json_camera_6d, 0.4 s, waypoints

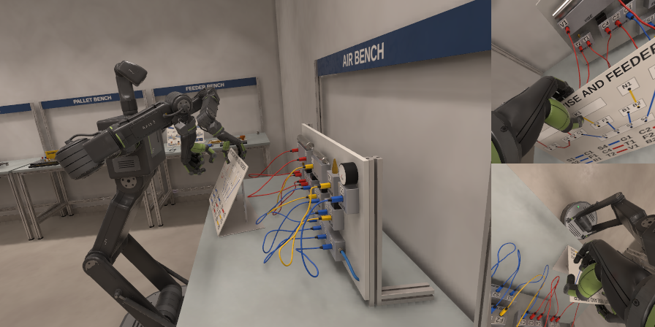R -115 11 938, 74 51 43, -66 70 29, 15, tips 17 26 107, 17 68 108, 6 44 74, -10 40 66, -21 39 60. L -49 -15 1303, 8 96 25, -97 13 -18, 42, tips 15 -18 124, 21 -74 125, 4 -76 125, -12 -76 122, -28 -77 109. Base. Camera 554, -11 -96 -25
{"right": {"position": [-0.115, 0.011, 0.938], "rotation": [0.156, 0.497, -0.854, -0.656, 0.698, 0.287], "gripper": 0.015, "thumb": [0.017, 0.026, 0.107], "index": [0.017, 0.068, 0.108], "middle": [0.006, 0.044, 0.074], "ring": [-0.010, 0.040, 0.066], "little": [-0.021, 0.039, 0.060]}, "left": {"position": [-0.049, -0.015, 1.303], "rotation": [0.209, 0.233, -0.950, -0.975, 0.130, -0.182], "gripper": 0.042, "thumb": [0.015, -0.018, 0.124], "index": [0.021, -0.074, 0.125], "middle": [0.004, -0.076, 0.125], "ring": [-0.012, -0.076, 0.122], "little": [-0.028, -0.077, 0.109]}, "base": [0.000, 0.000, 0.000]}

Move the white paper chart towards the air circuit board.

{"right": {"position": [-0.114, 0.011, 0.938], "rotation": [0.155, 0.496, -0.854, -0.656, 0.698, 0.286], "gripper": 0.015, "thumb": [0.017, 0.026, 0.107], "index": [0.017, 0.068, 0.108], "middle": [0.006, 0.044, 0.075], "ring": [-0.010, 0.040, 0.066], "little": [-0.021, 0.039, 0.060]}, "left": {"position": [-0.050, -0.012, 1.304], "rotation": [0.209, 0.233, -0.950, -0.975, 0.130, -0.183], "gripper": 0.036, "thumb": [0.015, -0.019, 0.124], "index": [0.021, -0.074, 0.125], "middle": [0.004, -0.073, 0.125], "ring": [-0.012, -0.075, 0.122], "little": [-0.028, -0.076, 0.110]}, "base": [0.000, 0.000, 0.000]}
